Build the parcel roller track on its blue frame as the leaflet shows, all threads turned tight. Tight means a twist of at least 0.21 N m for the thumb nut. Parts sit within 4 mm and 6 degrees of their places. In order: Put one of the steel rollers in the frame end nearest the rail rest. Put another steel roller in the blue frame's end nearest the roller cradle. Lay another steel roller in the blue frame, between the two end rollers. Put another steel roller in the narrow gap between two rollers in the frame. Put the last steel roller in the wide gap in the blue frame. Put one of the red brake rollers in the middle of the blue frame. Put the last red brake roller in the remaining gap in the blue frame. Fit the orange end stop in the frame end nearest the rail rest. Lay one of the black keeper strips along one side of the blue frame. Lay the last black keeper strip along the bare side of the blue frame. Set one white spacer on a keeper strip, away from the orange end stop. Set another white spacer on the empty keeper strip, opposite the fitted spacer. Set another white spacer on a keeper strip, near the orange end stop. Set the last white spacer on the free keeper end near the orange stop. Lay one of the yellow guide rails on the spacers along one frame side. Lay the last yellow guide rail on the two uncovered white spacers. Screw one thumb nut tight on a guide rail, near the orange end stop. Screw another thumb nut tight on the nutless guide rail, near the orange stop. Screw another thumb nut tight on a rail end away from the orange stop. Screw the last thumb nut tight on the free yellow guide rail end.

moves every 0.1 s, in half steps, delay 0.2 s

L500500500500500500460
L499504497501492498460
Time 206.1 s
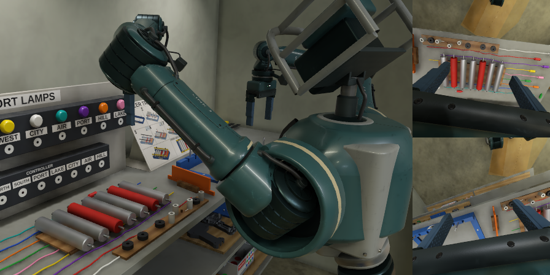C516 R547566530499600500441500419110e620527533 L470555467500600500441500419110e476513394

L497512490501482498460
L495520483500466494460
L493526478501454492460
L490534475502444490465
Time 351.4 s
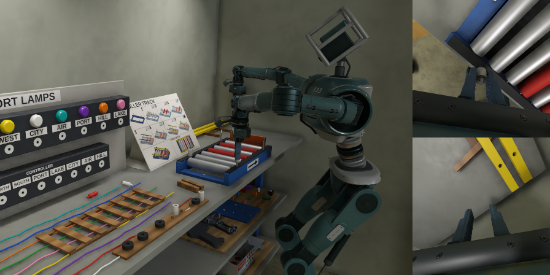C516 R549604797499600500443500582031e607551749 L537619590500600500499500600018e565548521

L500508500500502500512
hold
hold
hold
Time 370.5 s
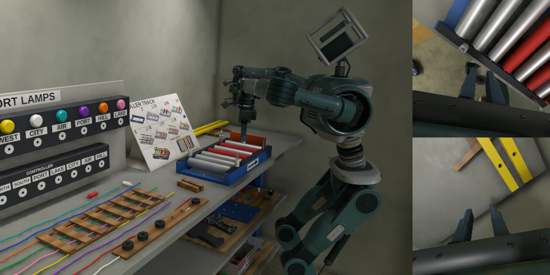C516 R549604797499600500443500582031e607551749 L545602604500600499511501599018e561542529

L556496597500524500500
L556496597500526500500e484484596
L556494599502526501500
L558494598502524501500
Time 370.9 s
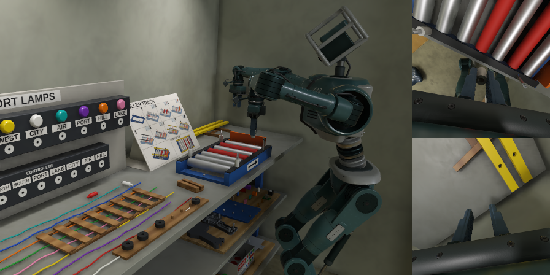C516 R549604797499600500443500582031e607551749 L557601625500600499529501596018e555540547

L556500593501524498500
L545514576501520498500
L532530554502514501500
L514534526502506501500
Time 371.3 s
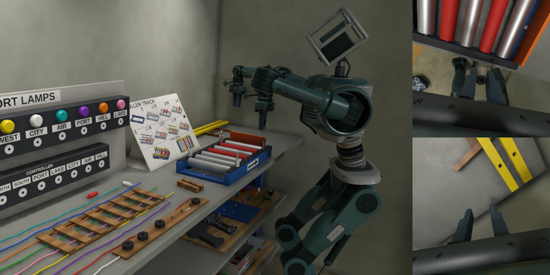C516 R549604797499600500443500582031e607551749 L569601645500600499546501589018e554538569

L504528508
L500516500
L501506498
hold
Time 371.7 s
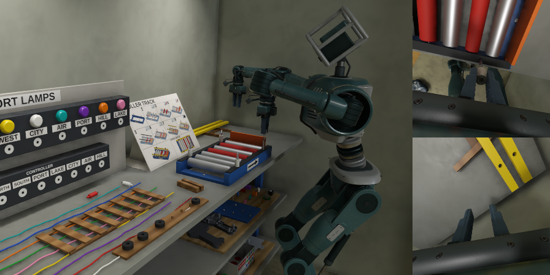C516 R549604797499600500443500582031e607551749 L572607650500600500550500587018e554541578

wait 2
L498502499
L498504499497500501500
L500508500
L500510500
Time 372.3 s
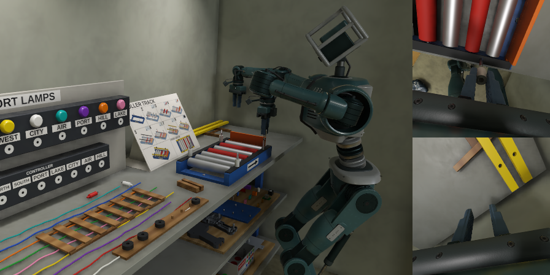C516 R549604797499600499443500582031e607551749 L572608650500600500550500587018e554542577

L500512500
L500510500
L502508501
hold
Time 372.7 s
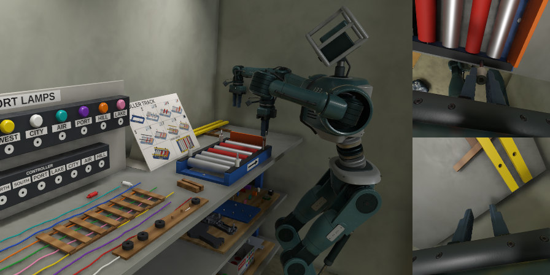C516 R549604797499600500443500582031e607551749 L572610650500600499550501587018e554542578

L500500500
hold
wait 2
L504510501
L503518503
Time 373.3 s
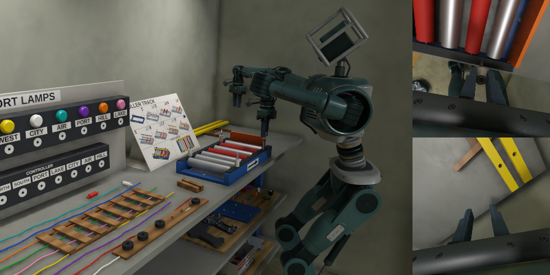C516 R549604797499600500443500582031e607551749 L572610650500600499550501587018e554543578

L498516499
L496508494
L498506495
L500506500
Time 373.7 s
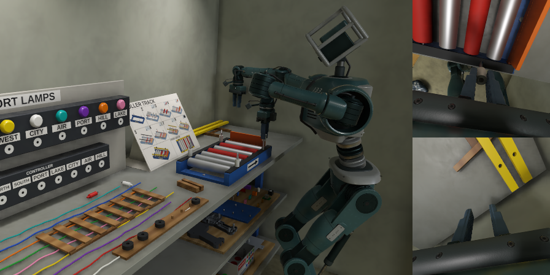C516 R549604797499600499443500582031e607551749 L572613650500600499550501587018e554544579

hold
L500502500
hold
hold
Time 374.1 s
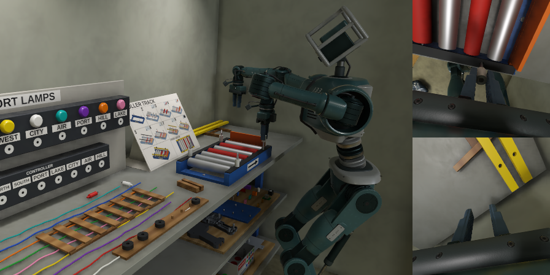C516 R549604797499600499443500582031e607551749 L572614650500600499550501587018e554545579

R493472483 L500518500
R487442466 L500536500
R482418455 L500544500
R482410451 L500538500
R479404446 L500524500
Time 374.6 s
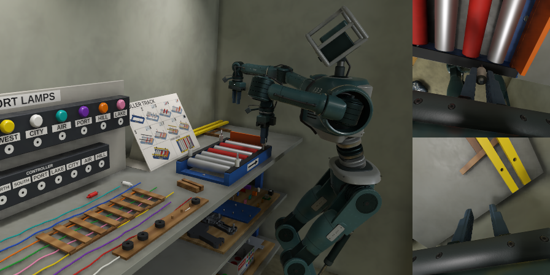C516 R548596793499600500443500582031e609549749 L572619650500600499550501587018e553547579

R479404446 L500508500500500500513
R479404446
R480408448 L500494500
R483418453 L498466499
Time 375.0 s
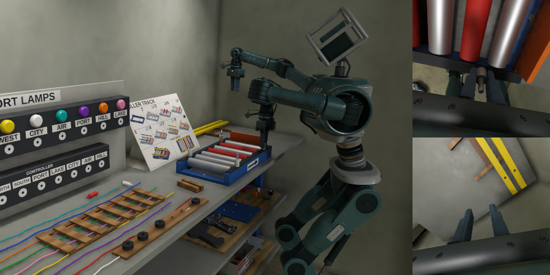C516 R544575781499600500443499582031e608541747 L572623650500600499550501587022e553549580

R486436463 L496436494500500500514
R492464480 L482424479500498500500
L464428459500494500500
L445452440500492500500
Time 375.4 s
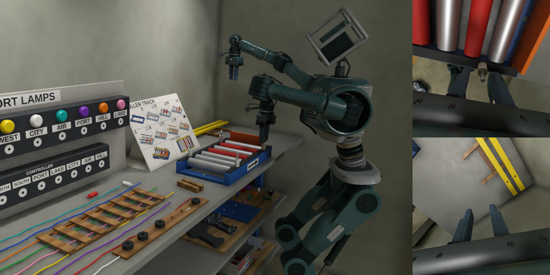C516 R540559772499600500443500582031e604534742 L572614649500600499550501587044e553546579

L435480426500490500500
L430496417500490500500
L430498417500490500500
R500500500 L429498419500490500500
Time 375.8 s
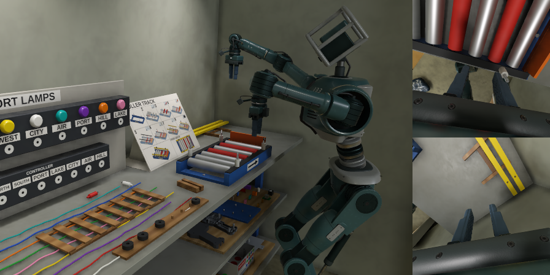C516 R540559772499600499443500582031e603533742 L559606635500600499544501590045e553541564

L429500419500488500500
L430500417500488500500
L432500418500490500500
L431498420498490499500e520500445
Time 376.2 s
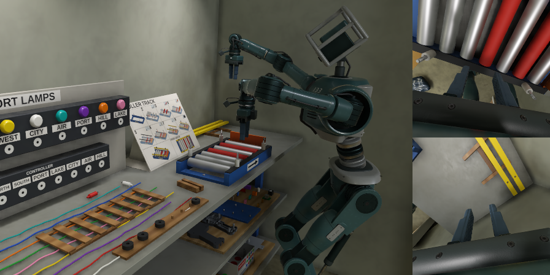C516 R540559772499600499443500582031e603533742 L544605618500600500537500593045e555543546

Re505494498 L429498419498490499500
L429498419499490502500
L432500418499488502500
L431498420500488500500
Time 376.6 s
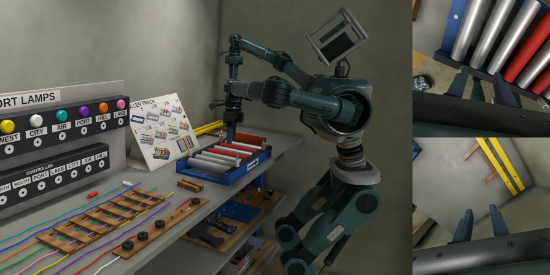C516 R540559772499600499443500582031e603532741 L529605601500600500530500596045e559544533

L429498419500490500500
L429498419500490500500
L431498420499490502500
L442498432499492502500
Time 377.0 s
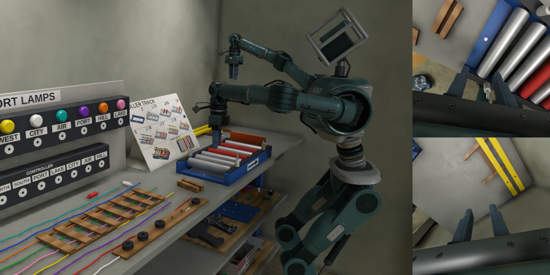C516 R540559772499600499443500582031e603532741 L514604583500600500522500598045e562546526

L455500448499494502500
L475500470500496500500
hold
hold
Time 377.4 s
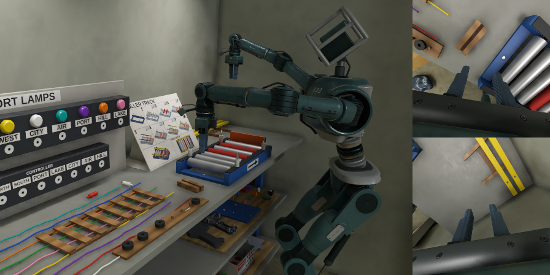C516 R540559772499600499443500582031e603532741 L502604570500600500516500599045e562548524

hold
hold
hold
B500500504
B501499515
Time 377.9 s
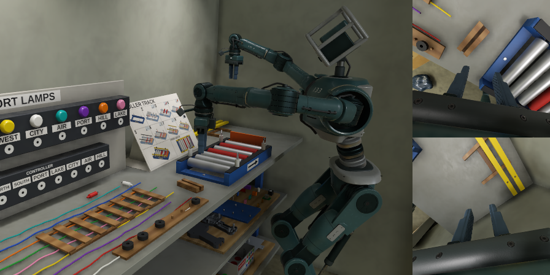C516 R540559772499600499443500582031e603532741 L502604569500600500516500599045e562548524

B502499530
B504498545
B504498557
B505497566
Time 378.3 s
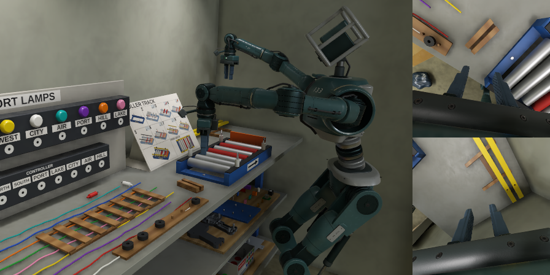C516 R531559766499600499438500579031e598532740 L505604561500600500510500600045e566548521

B505497571
B505497572
B505497568
B505497560
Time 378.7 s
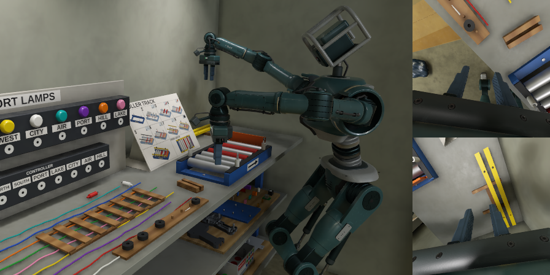C516 R502559741499600499424500565031e574532730 L517604536500600500490500599045e584548509

B504498549
B503499536
B501500520
hold
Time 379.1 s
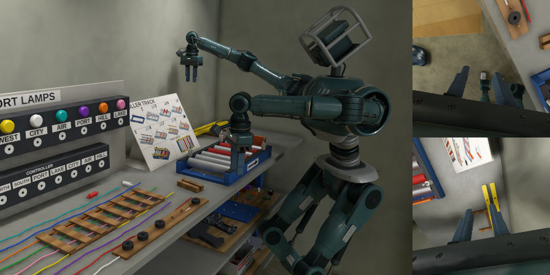C516 R481559717499600499414500551031e553532716 L531604517500600500473500596045e604548501

hold
hold
hold
hold
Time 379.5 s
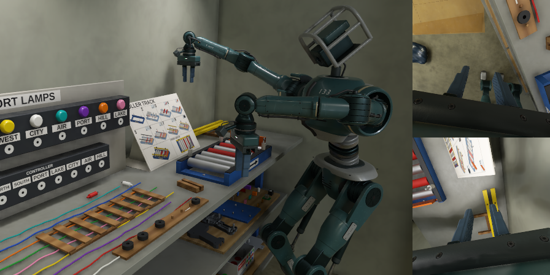C516 R479559713499600499413500549031e549532713 L534604515500600500471500596045e608548500

hold
R504524518
R510548538
R514568556
R516576561
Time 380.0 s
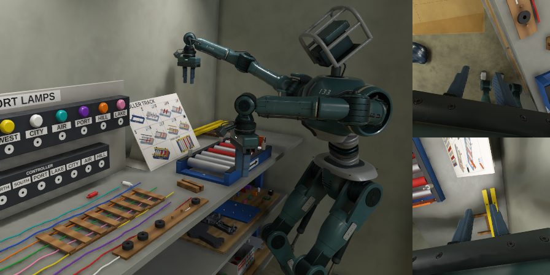C516 R480562716499600499413500549031e550533715 L533604514500600500471500596045e607548500

R517580564
R517580564
R517580564
R517580566
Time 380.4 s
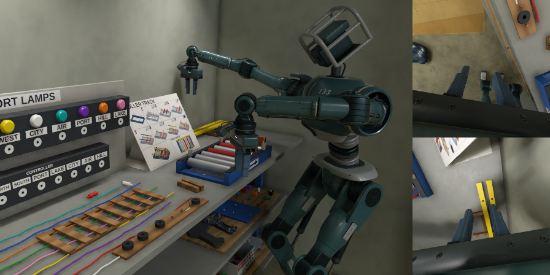C516 R483578729499600499413500549031e555542725 L533604514500600500471500596045e607548500

R517580566
R517580564
R516582561
R515584559
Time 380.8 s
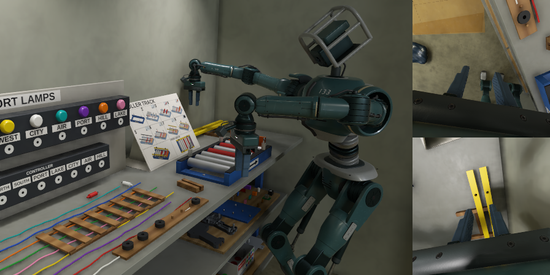C516 R487596743499600499413500549031e560550731 L533604514500600500471500596045e608548500

R512588549
R510590542
R507580532
R506562524
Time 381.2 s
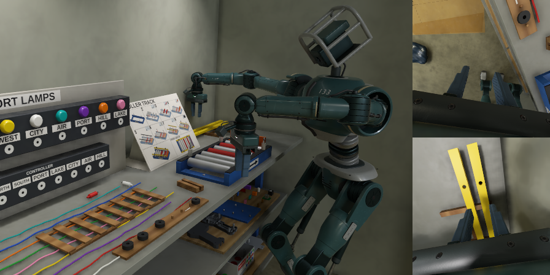C516 R490615754499600499413500549031e562556733 L533604514500600500471500596045e608548500

R504534512
R501510504
hold
hold
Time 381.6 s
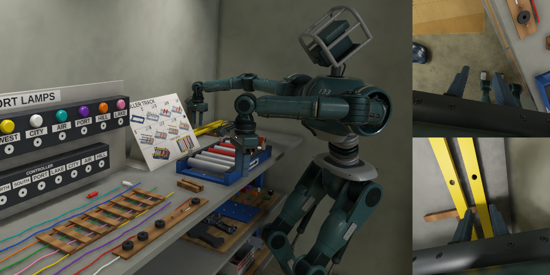C516 R491626759499600499413500549031e561559733 L533604514500600500471500596045e608548500

R508514513
R516526527
R520530533
R516528527
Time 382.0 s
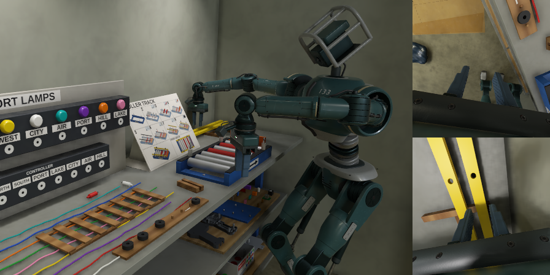C516 R492628760499600499413500549031e561560733 L533604514500600500471500596045e608548500

R515524524
R513522522
R507514515
hold
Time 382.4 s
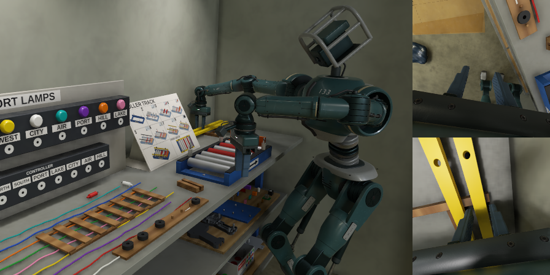C516 R495633766499600499413500549031e561562733 L533604514500600500471500596045e607548500

hold
R501500498500502500479
hold
hold
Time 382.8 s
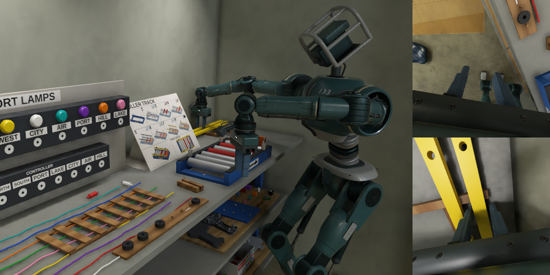C516 R496635767499600499413499550030e560563732 L533604514500600500471500596045e607548500

hold
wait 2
R500468500
R500434500
R499406497
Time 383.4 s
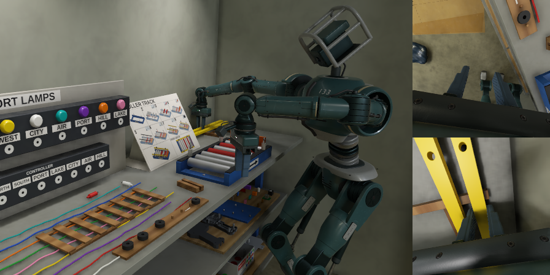C516 R496635767499600499413499550021e560563732 L533604514500600500471500596045e607548500

R499396496
R497394486500498500500
R495396473
R493402455501496498500
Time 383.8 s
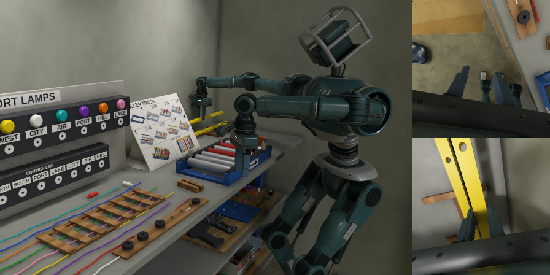C516 R496617767499600499414499550021e564558735 L533604514500600500471500596045e607548500

R491408443
R489412436500496500500
R488412434500494500500
R488412434500494500500
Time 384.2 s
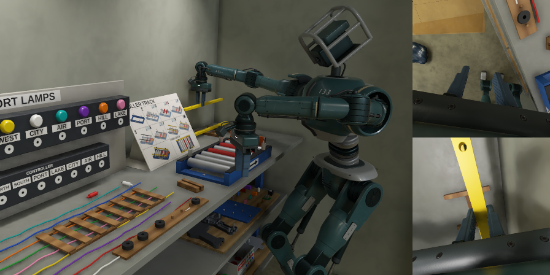C516 R494596759499600499412500548021e565554735 L533604514500600500471500596045e607548500

R488414434500496500500
R490416433500496500500
R490418428500494500500
R493430419500494500500e487454476
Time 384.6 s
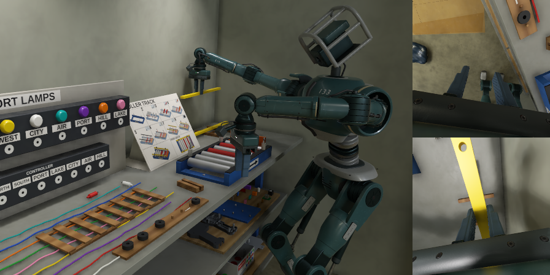C516 R492577745499600499411499545021e562549732 L533604514500600500471500596045e607548500

R495446409500494500500e490454480
R500472400498494499500e494474487
R504498395498494499500e496492494
R508520396
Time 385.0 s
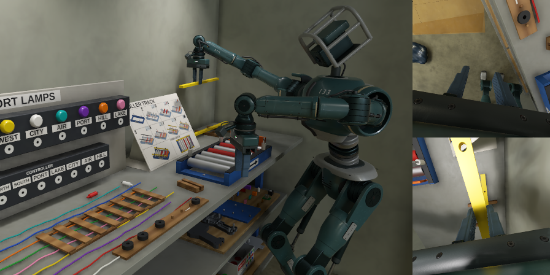C516 R491562727498600500409499541021e559540727 L533604514500600500471500596045e607548500

R510530397500496500500
R510536397498494499500
R510536395498494499500
R510536395498496499500
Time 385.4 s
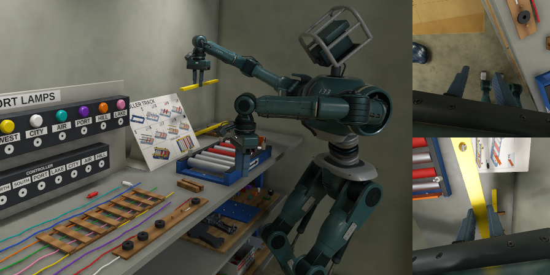C516 R492564705499600500408499538021e558540726 L533604514500600500471500596045e607548500

R510536397500496500500e479490475
R510536397500494500500e477486470
R510536395e472488465
R510536395498496499500e470490459
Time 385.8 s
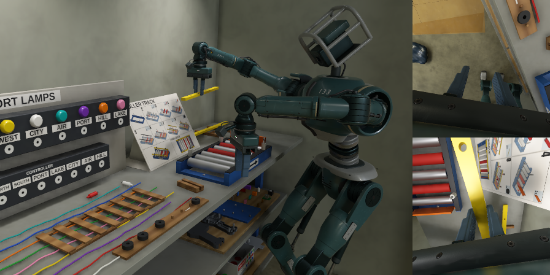C516 R494571683499600499406499535021e554539723 L533604514500600500471500596045e607548500

R510534397498494499500e468490454
R509534399500494500500e467490450
R510534397500496500500e465490443
R510534397500496500500e467494439
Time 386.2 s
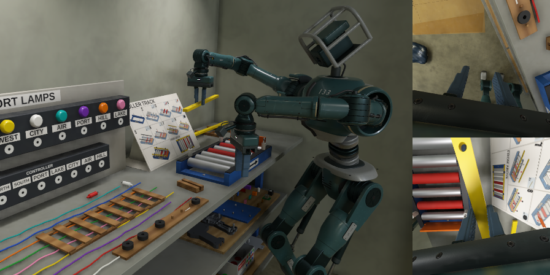C516 R496579660499600499405500531021e548537714 L533604514500600500471500596045e607549500

R510534397498494499500e467496433
R510534397498494499500
R510532397499496502500
R509532399499496502500
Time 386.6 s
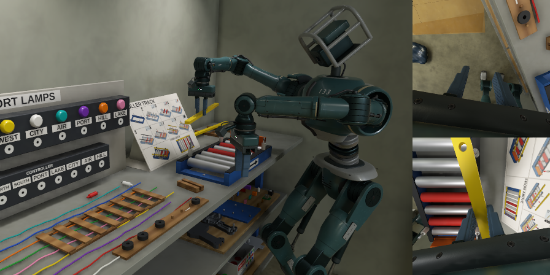C516 R498587638500600499404500528021e541535701 L533604514500600500471500596045e607548500

R510534397500496500500
R510534397500494500500
R510532402
R508528414499496502500e494508421
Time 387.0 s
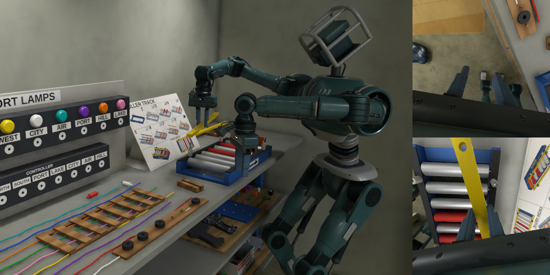C516 R500594616500600499403500525021e535536683 L533604514500600500471500596045e607548500

R507522432
R505512463500498500500
R500504487
hold
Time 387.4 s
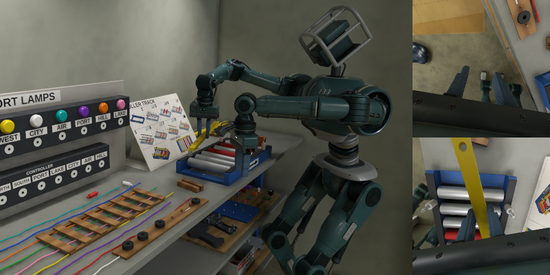C516 R502600597499600499403500522021e533539666 L533604514500600500471500596045e607548500

hold
B500500499
B500500490
B500500474
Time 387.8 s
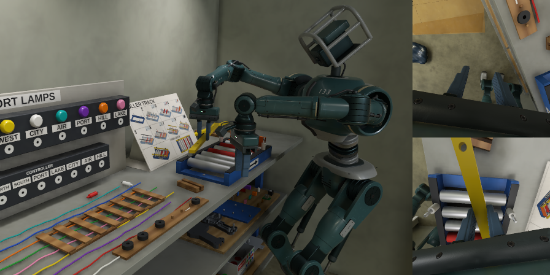C516 R502601595500600499402500522021e533539664 L533604514500600500471500596045e607548500

B500500457
B500500444
B500500437
R502498501 B500500437
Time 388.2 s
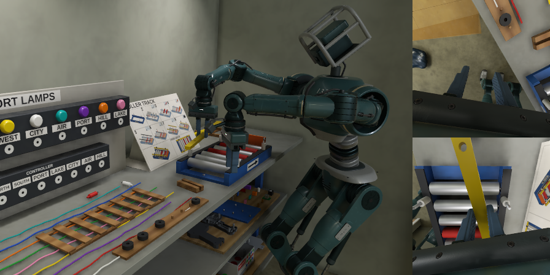C516 R501601608499600499405500531021e536539672 L524604525500600500480500598045e599548502

B500500444
B500500456
B500500473
B500500489
